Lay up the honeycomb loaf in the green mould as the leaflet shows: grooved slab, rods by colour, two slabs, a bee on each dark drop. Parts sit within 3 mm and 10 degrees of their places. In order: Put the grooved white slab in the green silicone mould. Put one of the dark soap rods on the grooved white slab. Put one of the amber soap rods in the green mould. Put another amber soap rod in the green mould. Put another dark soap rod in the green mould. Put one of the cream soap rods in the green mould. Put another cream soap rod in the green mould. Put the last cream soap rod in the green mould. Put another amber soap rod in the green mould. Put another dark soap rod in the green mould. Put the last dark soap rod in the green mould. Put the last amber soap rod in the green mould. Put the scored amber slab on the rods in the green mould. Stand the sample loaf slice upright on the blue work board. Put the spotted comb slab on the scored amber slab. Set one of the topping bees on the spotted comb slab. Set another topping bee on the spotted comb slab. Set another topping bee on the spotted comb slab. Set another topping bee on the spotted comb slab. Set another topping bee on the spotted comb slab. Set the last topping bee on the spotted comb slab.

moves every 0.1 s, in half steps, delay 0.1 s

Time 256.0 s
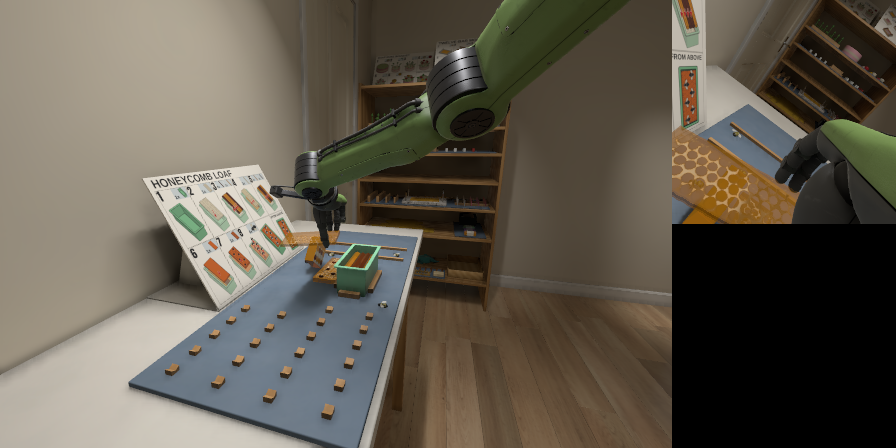C514 R495553441508595529522470593052t514513624i524580625m507580625r490543556e543485365

R511476560514450498500
R510484548510448497500
R512488536506448497500
R513490526502448496500
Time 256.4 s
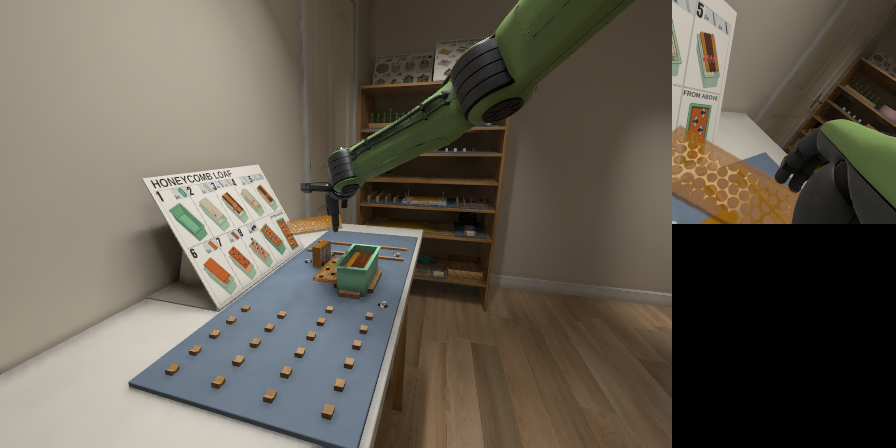C514 R497548455498592540487460591052t514513624i524580625m507580625r490543556e554479373

R514488516499448496500
R517490508493448493500
R520492500491450491500
R523498491490450487500
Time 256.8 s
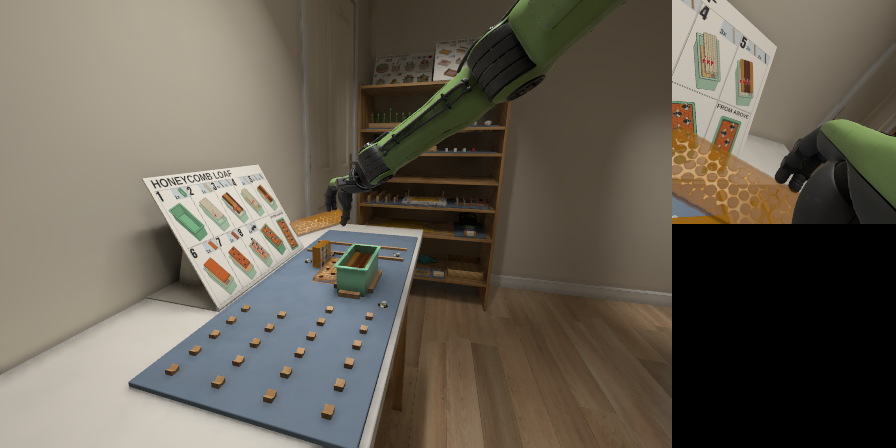C514 R500546459487592536453462580052t514513624i524580625m507580625r490543556e562471378

R528500483488450486500
R535502476486452484500
R540504469486454484500
R543504463486456484500
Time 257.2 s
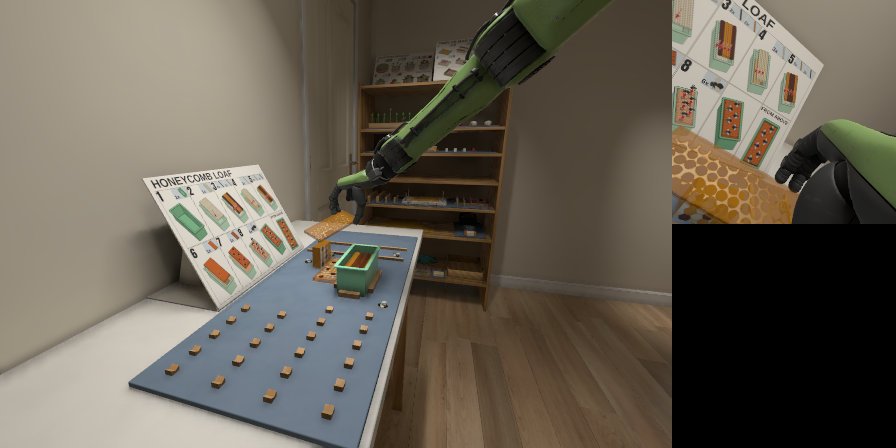C514 R506546456486596523424475559052t514513624i524580625m507580625r490543556e565466381

R543502463486458486500
R536500468489466489500
R527500475491476493500
R514500484495488495500
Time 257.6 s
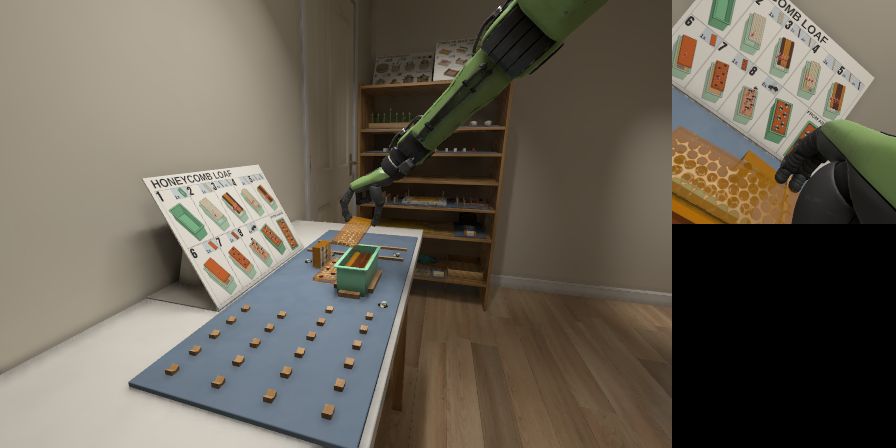C514 R515547448491599511407488536052t514513624i524580625m507580625r490543556e567463382

hold
R500498498
hold
R500500500t503519498i498491499r500501499
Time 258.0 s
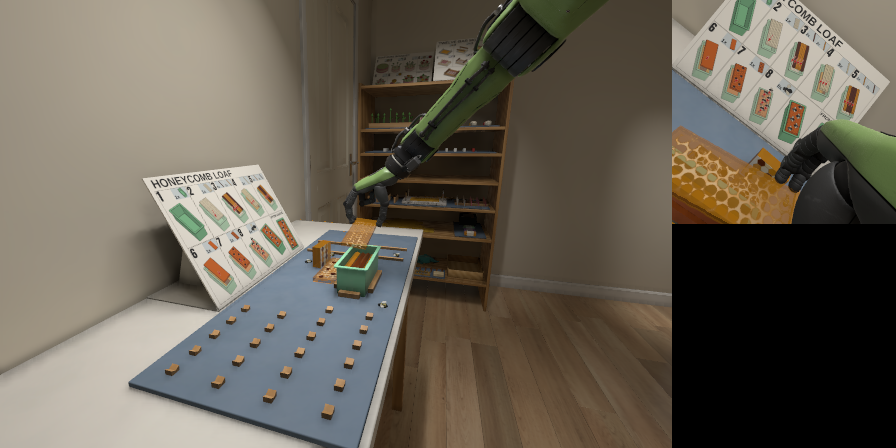C514 R517547446493599508405491531052t514513624i524580625m507580625r490543556e568462382

R500508500e500510500
R500518498e500520500
R500522500e500524500
R500514500e500520500
